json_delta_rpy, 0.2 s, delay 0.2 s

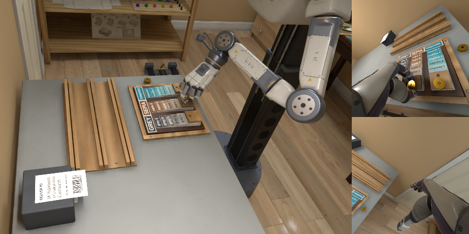R 520 -114 358, 0 0 -100, 100 0 0, 96, tips 15 -12 123, 21 106 124, 4 106 125, -13 107 122, -28 104 102. L 381 158 48, 0 0 -100, -91 -41 0, 23, tips 15 -26 125, 24 -64 125, 7 -64 126, -10 -40 66, -22 -39 59. Camera 799 936 731, -33 -67 -67, -94 29 17

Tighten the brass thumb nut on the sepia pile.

{"left": {"position": {"x": 0.4, "y": -0.1, "z": 0.0}, "rotation": {"roll": 0.1, "pitch": 0.0, "yaw": -16.0}, "grip": 0.05, "thumb": {"thumb_x": 1.0, "thumb_y": -14.0, "thumb_z": -3.8}, "index": {"index_x": -0.7, "index_y": 2.9, "index_z": -1.6}, "middle": {"middle_x": -1.0, "middle_y": 7.7, "middle_z": -2.8}, "ring": {"ring_x": 0.0, "ring_y": -0.3, "ring_z": -2.3}, "little": {"little_x": 0.9, "little_y": 0.1, "little_z": -2.0}}}
